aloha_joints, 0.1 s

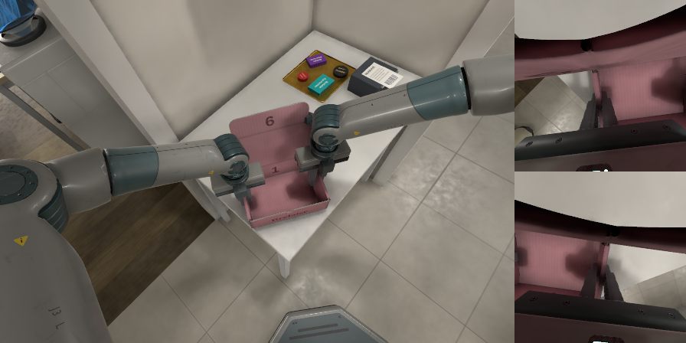R joints 99 13 -123 90 -80 58 -114, 616 -36 830, 0 2 -100, 10 -99 -2, 15. L joints 99 31 -125 102 -88 59 -106, 591 180 825, 0 0 -100, 10 -100 0, 9. Torso joints 698. Base. Camera 288 115 1539, 48 2 -88, -14 -99 -10
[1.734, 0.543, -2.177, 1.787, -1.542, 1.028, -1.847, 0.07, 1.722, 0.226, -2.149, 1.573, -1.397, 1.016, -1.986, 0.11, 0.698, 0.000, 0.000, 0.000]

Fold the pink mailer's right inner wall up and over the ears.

[1.733, 0.544, -2.175, 1.784, -1.538, 1.026, -1.855, 0.00, 1.718, 0.225, -2.154, 1.572, -1.403, 1.014, -1.984, 0.07, 0.697, 0.000, 0.000, 0.000]
